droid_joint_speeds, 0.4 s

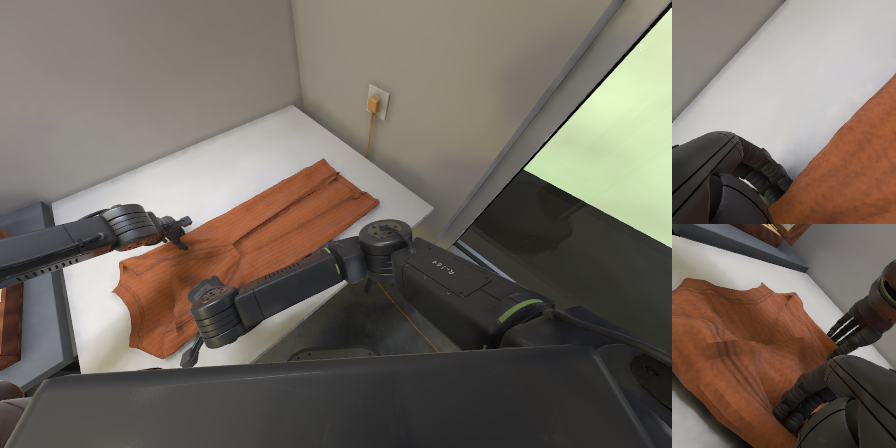R joints 55 -14 -101 98 -162 75 -113, 268 267 795, 7 8 -99, 61 78 10, 32, tips 13 16 104, 18 60 105, 3 60 105, -11 59 102, -23 61 92. L joints 93 80 -122 117 40 -58 89, 443 397 795, -7 -4 -100, -86 -51 9, 33, tips 13 -16 105, 18 -65 106, 3 -60 106, -11 -59 102, -23 -59 92. Torso joints 667. Base. Head -3 56. Camera 123 -2 1325, 56 -3 -83, -5 -100 0

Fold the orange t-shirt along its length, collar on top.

[0.08, 0.00, -0.09, 0.00, -0.08, -0.10, 0.15, 0.77, 0.000, 0.008, 0.000, 0.000, -0.014, 0.000, 0.000, -0.015, 0.000, 0.000, -0.019, 0.000, 0.000, -0.016, 0.000, -0.01, -0.01, 0.03, -0.02, 0.13, -0.01, -0.09, 0.79, 0.000, -0.017, 0.000, 0.000, 0.014, 0.001, 0.000, 0.016, 0.000, 0.000, 0.016, 0.000, 0.000, 0.015, 0.000, -0.001, 0.000, 0.000, 0.000, 0.00, 0.00]
